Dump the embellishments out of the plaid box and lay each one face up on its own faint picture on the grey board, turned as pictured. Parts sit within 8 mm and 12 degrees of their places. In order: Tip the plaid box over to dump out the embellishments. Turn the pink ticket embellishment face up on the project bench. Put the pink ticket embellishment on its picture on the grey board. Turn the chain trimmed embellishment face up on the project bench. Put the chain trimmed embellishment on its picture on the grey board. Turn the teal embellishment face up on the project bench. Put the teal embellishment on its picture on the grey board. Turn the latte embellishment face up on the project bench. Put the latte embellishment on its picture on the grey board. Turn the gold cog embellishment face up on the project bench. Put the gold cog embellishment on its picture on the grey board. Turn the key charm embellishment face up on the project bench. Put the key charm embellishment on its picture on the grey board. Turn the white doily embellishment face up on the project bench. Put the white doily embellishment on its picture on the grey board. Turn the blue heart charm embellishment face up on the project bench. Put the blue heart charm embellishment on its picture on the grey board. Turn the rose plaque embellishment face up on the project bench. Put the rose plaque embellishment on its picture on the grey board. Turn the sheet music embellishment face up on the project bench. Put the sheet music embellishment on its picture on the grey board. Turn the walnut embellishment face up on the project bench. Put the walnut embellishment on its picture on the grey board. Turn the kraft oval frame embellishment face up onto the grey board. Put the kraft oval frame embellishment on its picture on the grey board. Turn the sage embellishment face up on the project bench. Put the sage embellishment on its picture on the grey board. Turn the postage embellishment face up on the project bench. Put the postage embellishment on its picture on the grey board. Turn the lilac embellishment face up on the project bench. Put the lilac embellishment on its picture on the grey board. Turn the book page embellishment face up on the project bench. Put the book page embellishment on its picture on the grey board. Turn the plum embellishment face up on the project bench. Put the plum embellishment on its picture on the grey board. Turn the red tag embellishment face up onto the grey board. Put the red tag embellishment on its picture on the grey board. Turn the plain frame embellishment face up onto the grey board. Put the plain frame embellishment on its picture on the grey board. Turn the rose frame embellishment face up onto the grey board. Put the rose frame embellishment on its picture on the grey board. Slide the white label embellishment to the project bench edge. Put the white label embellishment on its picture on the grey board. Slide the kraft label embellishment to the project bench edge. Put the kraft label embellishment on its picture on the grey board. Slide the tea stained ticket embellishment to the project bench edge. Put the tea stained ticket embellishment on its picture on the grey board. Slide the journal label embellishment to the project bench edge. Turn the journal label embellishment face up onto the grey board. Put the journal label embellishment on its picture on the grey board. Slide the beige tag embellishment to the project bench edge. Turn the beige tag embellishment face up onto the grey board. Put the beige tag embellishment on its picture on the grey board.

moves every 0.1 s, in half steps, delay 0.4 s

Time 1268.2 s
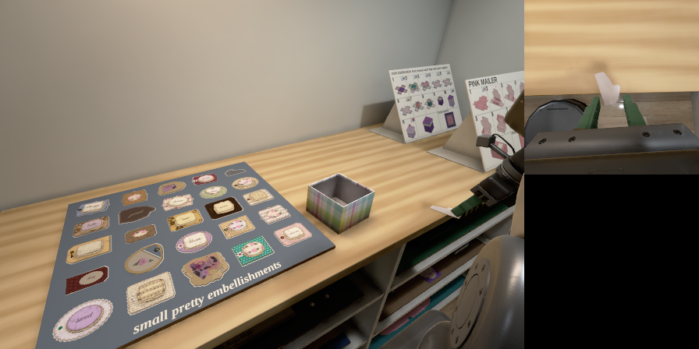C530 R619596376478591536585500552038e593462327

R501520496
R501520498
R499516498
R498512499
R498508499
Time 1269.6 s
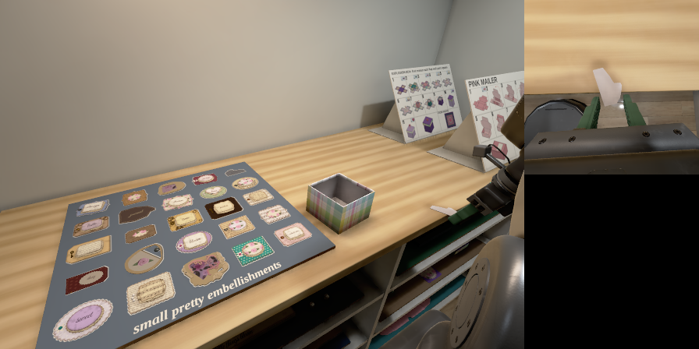C530 R619602376477590536585500553038e596465330

R499500498500500500497
hold
hold
R498498499
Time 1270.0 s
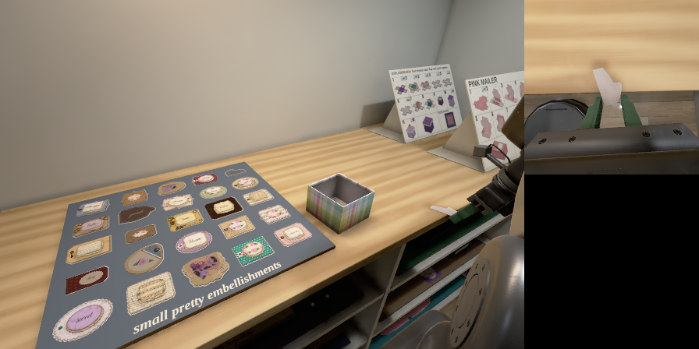C530 R619602376477590536585500553031e596465330

hold
hold
hold
hold
R498486501
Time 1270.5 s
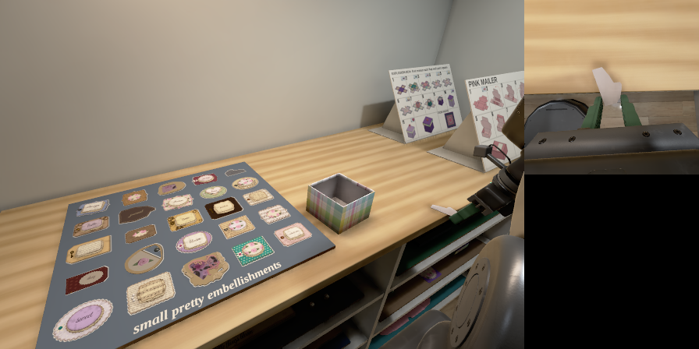C530 R619602376477590536585500553029e596466330

R497472505
R485474523
R476482542
R474488544
R480490534
R488494518
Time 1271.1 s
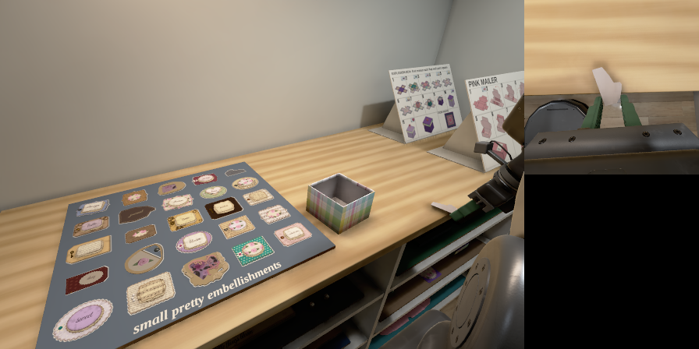C530 R619599376477590536585501553029e594464328

hold
hold
hold
R498480499
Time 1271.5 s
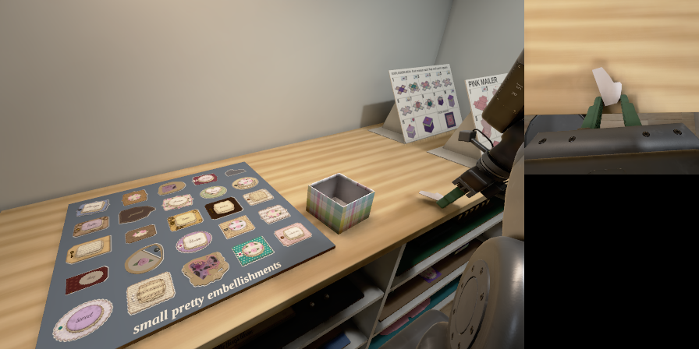C530 R614596385477591536585501553029e590463331

R496456499499498498500
R488424501497496497500
R476398504495490495500
R453390510487480489500
